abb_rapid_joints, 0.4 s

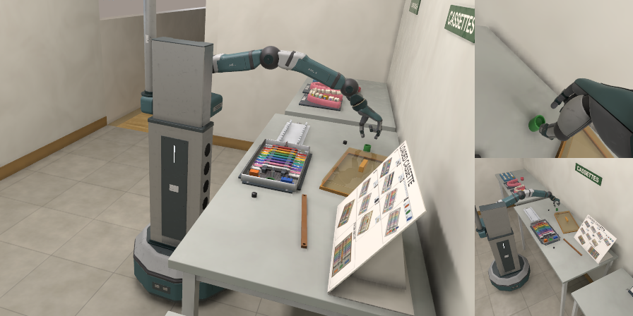R joints 84 66 43 30 0, 153 -791 75, 0 -5 -100, 10 -99 5, 24, tips 15 20 124, 15 74 125, 7 44 74. Torso joints 616. Base. Camera -1596 -768 656, 87 29 -41, 34 -94 7
MoveAbsJ [84.4,66.3,43.4,30.4,-0.1], vmax, fine, tool0;
g_MoveTo 23.8;
Set_thumb [14.9,19.9,124.3];
Set_index [15.1,73.7,125.5];
Set_middle [6.6,43.5,73.9];
Set_torso [615.7];
Set_base [0.0,0.0,0.0];

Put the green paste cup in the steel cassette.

MoveAbsJ [84.6,68.6,43.0,28.5,-0.3], vmax, fine, tool0;
g_MoveTo 23.7;
Set_thumb [15.1,20.4,124.3];
Set_index [15.1,73.4,125.5];
Set_middle [6.6,43.4,73.6];
Set_base [0.2,0.0,0.0];
